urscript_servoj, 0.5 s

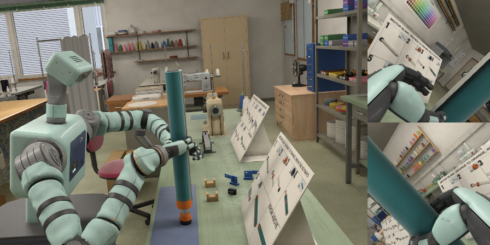R joints 36 51 -15 134 58 -41 121, 468 -75 290, 7 100 0, 100 -7 1, 43, tips 13 9 104, 17 65 105, 3 66 105. L joints 74 63 -74 114 71 13 92, 487 -2 215, -27 -96 0, -96 27 0, 41, tips 13 -13 104, 17 -66 105, 3 -66 106. Torso joints 201. Base. Camera 510 -1244 599, -2 98 -21, 100 0 -8
servoj([0.6303, 0.8941, -0.2589, 2.3452, 1.0124, -0.7112, 2.1170]) # right
rq_move(117) # right
set_thumb([0.013, 0.009, 0.104]) # right
set_index([0.017, 0.065, 0.105]) # right
set_middle([0.003, 0.066, 0.105]) # right
servoj([1.2841, 1.1000, -1.2831, 1.9908, 1.2306, 0.2198, 1.6053]) # left
rq_move(127) # left
set_thumb([0.013, -0.013, 0.104]) # left
set_index([0.017, -0.066, 0.105]) # left
set_middle([0.003, -0.066, 0.106]) # left
set_torso([0.201])
set_base([0.000, 0.000, 0.0000])

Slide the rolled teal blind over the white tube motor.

servoj([0.6049, 0.8941, -0.2699, 2.3416, 1.0022, -0.6891, 2.0873]) # right
rq_move(164) # right
set_thumb([0.016, 0.035, 0.099]) # right
set_index([0.017, 0.049, 0.102]) # right
set_middle([0.004, 0.056, 0.103]) # right
servoj([1.2833, 1.0996, -1.2825, 1.9909, 1.2306, 0.2200, 1.6047]) # left
rq_move(125) # left
set_thumb([0.013, -0.012, 0.104]) # left
set_base([0.000, 0.000, -0.0001])
